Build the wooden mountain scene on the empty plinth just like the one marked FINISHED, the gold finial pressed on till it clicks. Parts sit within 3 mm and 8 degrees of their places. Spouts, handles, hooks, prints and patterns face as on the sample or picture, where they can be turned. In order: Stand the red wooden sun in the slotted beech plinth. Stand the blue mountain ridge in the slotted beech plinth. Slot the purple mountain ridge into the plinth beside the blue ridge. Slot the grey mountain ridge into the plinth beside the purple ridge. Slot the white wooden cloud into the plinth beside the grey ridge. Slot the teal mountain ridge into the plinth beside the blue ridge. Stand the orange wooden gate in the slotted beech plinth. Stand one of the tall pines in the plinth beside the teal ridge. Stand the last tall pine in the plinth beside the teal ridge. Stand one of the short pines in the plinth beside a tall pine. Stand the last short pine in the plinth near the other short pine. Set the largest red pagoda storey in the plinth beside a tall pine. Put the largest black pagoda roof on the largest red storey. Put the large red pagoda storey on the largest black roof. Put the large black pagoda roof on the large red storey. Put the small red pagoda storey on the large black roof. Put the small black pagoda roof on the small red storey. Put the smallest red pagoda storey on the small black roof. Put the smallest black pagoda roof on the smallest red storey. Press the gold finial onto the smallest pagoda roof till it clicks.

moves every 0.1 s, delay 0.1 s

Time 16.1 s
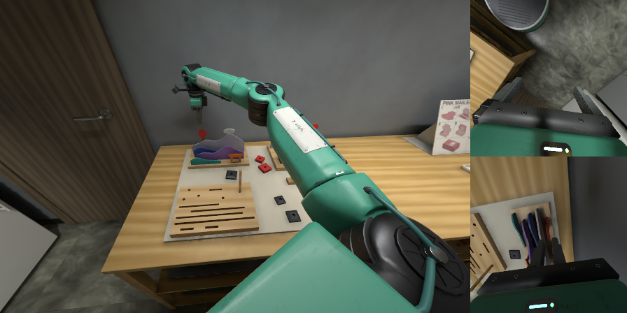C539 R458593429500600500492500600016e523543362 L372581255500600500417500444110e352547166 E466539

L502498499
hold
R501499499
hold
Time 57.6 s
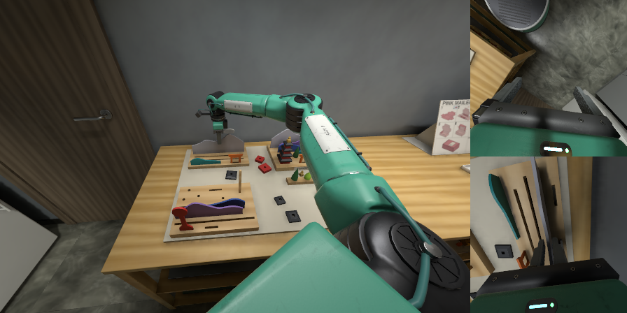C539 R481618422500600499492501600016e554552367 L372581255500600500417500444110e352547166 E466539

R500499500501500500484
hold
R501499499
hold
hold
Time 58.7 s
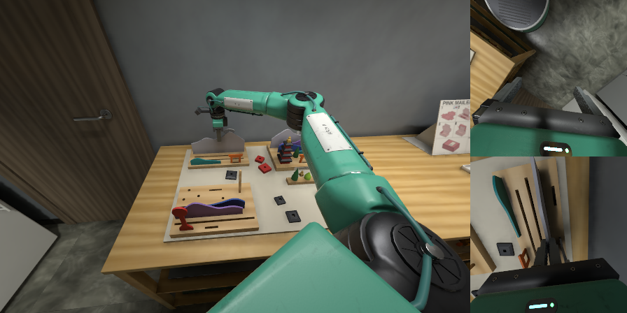C539 R481612422500600500492500600006e556547366 L372581255500600500417500444110e352547166 E466539

R502463474
R503463465499500501500
R503466458
R503469455
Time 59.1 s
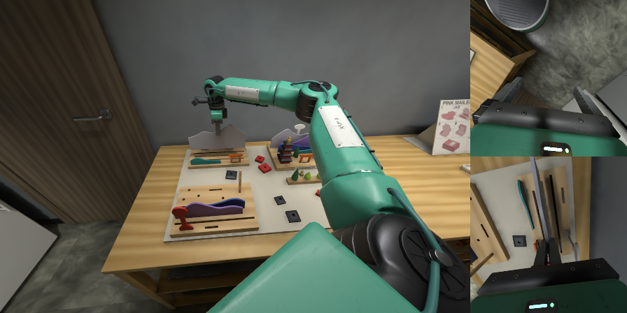C539 R481597410499600500492500600006e564540364 L372581255500600500417500444110e352547166 E466539

R503472454
R503474452e515486494
R503476450e513487494
R503478449499499501500e512489494
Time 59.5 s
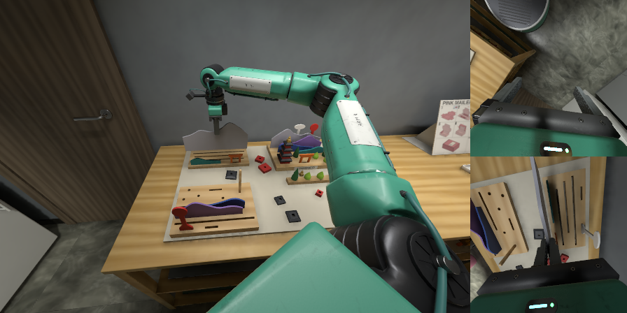C539 R482586390499600500492500600006e572535361 L372581255500600500417500444110e352547166 E466539

R503481449e512490494
R503483448
R503485447
R503488447
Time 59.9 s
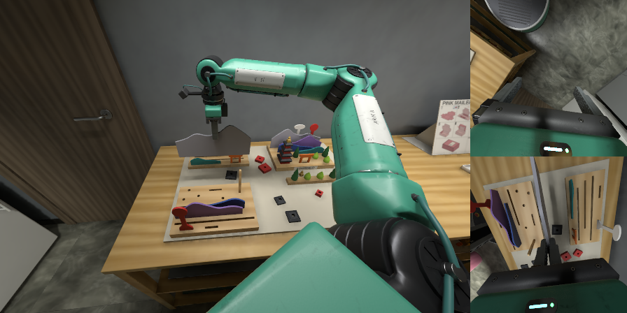C539 R483578367498600499491500600006e577530359 L372581255500600500417500444110e352547166 E466539

R503492447500500501500
R503497445e500491497
R503502445e496491498
R502510447e493494500
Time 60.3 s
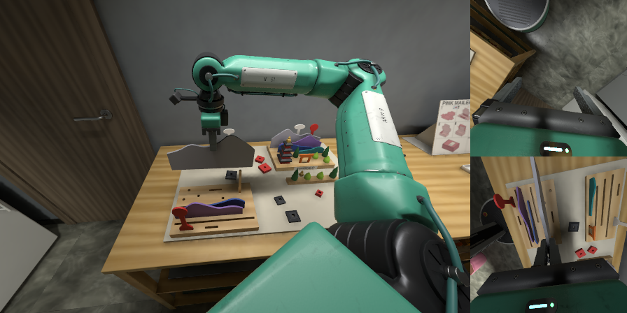C539 R484576345497600500491500600006e577527357 L372581255500600500417500444110e352547166 E466539

R502519451e490497502
R502530459
R502540468499500501500
R502544481
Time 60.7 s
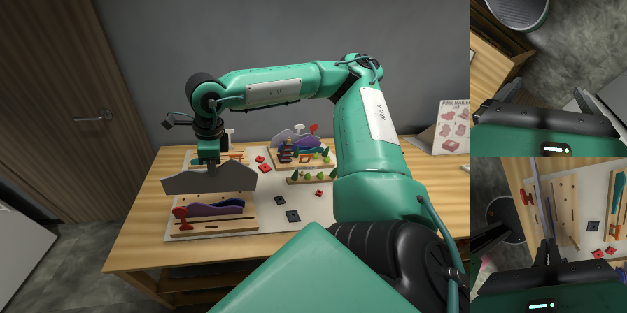C539 R485586325497600500491500600006e573528359 L372581255500600500417500444110e352547167 E466539

R502544491e492518508
R501538496e491515506
R501530498e494513505
R501519499
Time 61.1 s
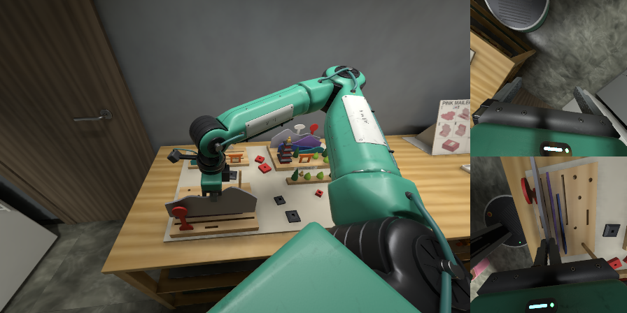C539 R485604321496600499491501600006e569535362 L372581255500600500417500444110e352547166 E466539

R501510500
R501504499
hold
R501499500
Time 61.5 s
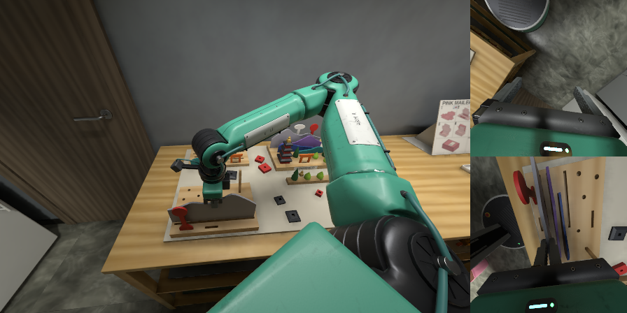C539 R485608321496600499491501600006e569536362 L372581255500600500417500444110e352547167 E466539

hold
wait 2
R501500499
R501501499
R502502500
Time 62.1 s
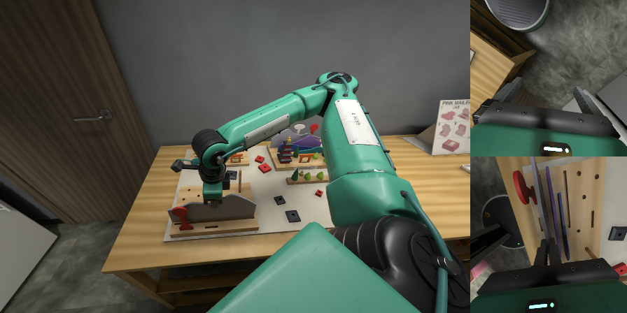C539 R485609321496600499491501600006e569537363 L372581255500600500417500444110e352547167 E466539

R502503500
R501503499
R501503499
R501502499
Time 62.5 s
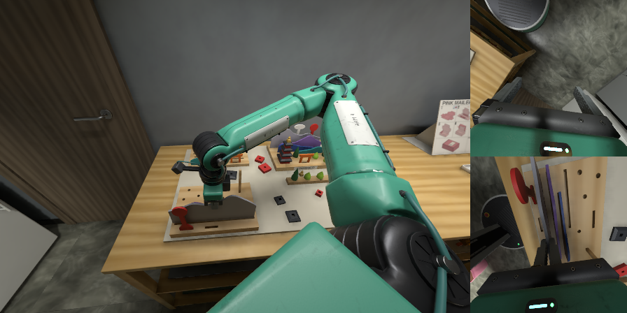C539 R486610321496600499491501600006e569537363 L372581255500600500417500444110e352547167 E466539

hold
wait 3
R501500500
R502501500
R504501500
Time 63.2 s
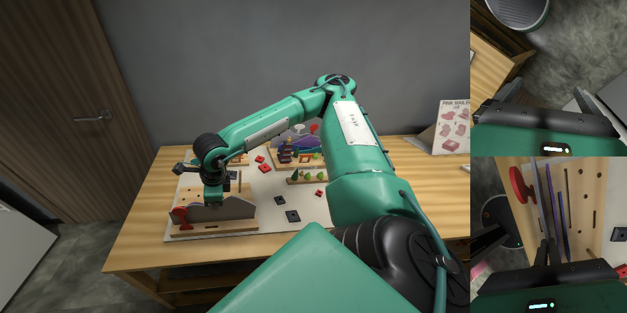C539 R486611321496600499491501600006e569538363 L372581255500600500417500444110e352547167 E466539

R504502500
R502503499500500499500
R501504499500500498500
R500505499500500498500
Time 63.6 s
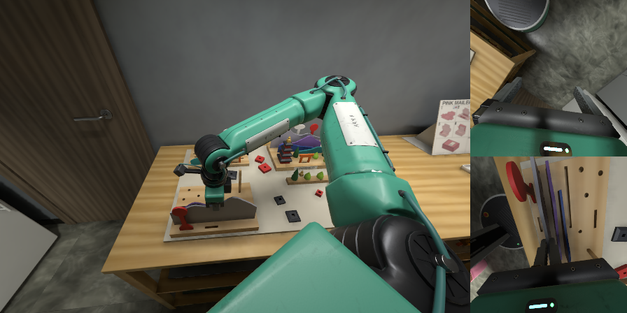C539 R486613321497600499491501600006e569539363 L372581255500600500417500444110e352547167 E466539

R500505500500500498500
R500505500
R500505499500500499500
R500504499
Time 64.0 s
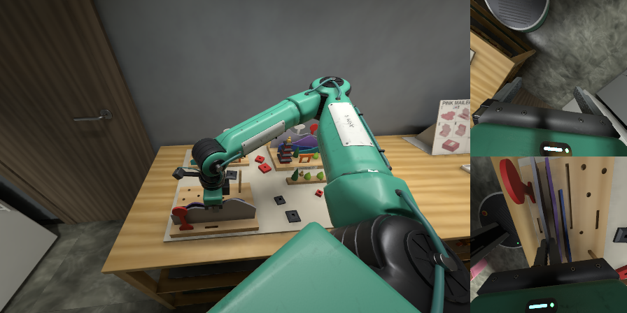C539 R486615321499600499491501600006e566540364 L372581255500600500417500444110e352547167 E466539

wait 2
R501500500500500500500
hold
R501500500500500500510
hold
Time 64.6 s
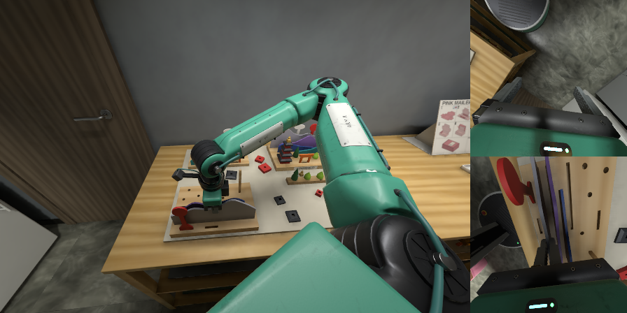C539 R486616321500600499491501600007e565540364 L372581255500600500417500444110e352547167 E466539

hold
hold
hold
hold
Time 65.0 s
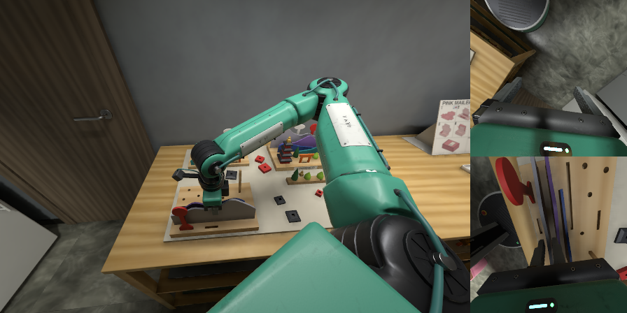C539 R486616321500600499491501600016e565540364 L372581255500600500417500444110e352547167 E466539

hold
R501493499
R501487499
R501480501e504488497
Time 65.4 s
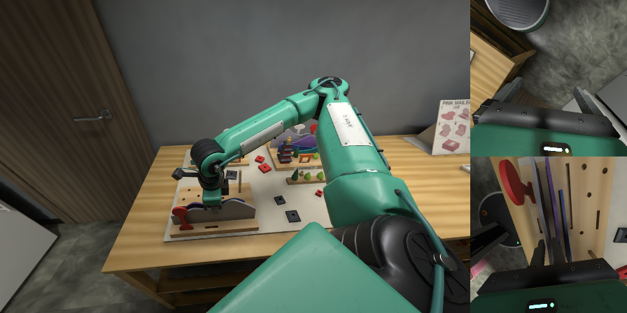C539 R486613321500600499491501600016e566539364 L372581255500600500417500444110e352547167 E466539

R502476505
R502472518
R503473532
R504476543
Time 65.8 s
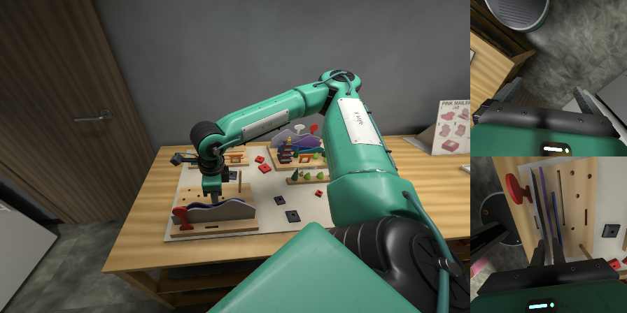C539 R486603329500600499491501600016e572535362 L372581255500600500417500444110e352547167 E466539

R505481549
R505485552e517502496
R505488553e512502497
R505490552e507502498
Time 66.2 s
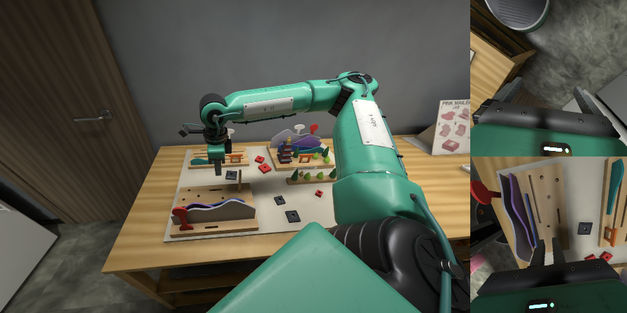C539 R487596352499600499491501600016e580536359 L372581255500600500417500444110e352547166 E466539

R505491553e503504500
R504492554e500503501
R505494554e496502502
R504496553e493502503
